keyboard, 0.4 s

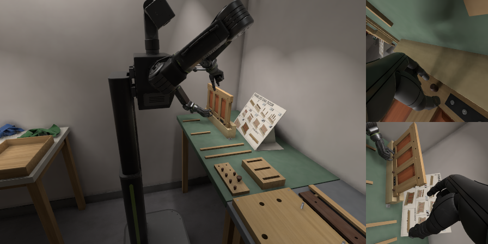R 186 237 1053, 26 97 0, 42 -11 90, 45, tips 13 0 105, 13 80 106, 5 37 62, -8 34 56, -18 33 50. L 227 553 1482, 98 1 22, -20 -42 89, 22, tips 12 -15 105, 12 -63 105, 6 -36 62, -8 -33 56, -18 -33 50. Base. Camera 640, 0 39 92, 100 0 0

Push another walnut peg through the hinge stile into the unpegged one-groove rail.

R> d15 f88 s21 i9 e5 j11 x26 thumb 0 14 0 index 0 -14 0 L> a62 r25 s15
